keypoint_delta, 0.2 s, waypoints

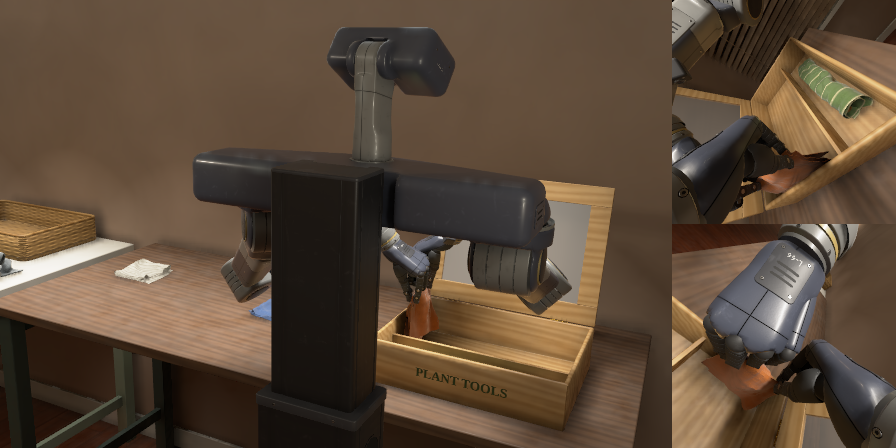R 232 560 1606, 7 99 14, -89 0 46, 0, tips 15 40 126, 17 53 126, 6 45 63, -10 43 56, -22 42 51. L 191 571 1531, 13 96 26, -89 0 46, 0, tips 15 -42 126, 16 -57 127, 6 -45 63, -10 -43 56, -22 -42 51. Base. Camera 1538, 1 25 97, 100 -2 0

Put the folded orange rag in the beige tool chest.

R507513497496500500496499500t502524491i504479491m500500500r500500500l501499501 L503513498499499501499499501t502476491i504523491m500500500r500500500l500500500
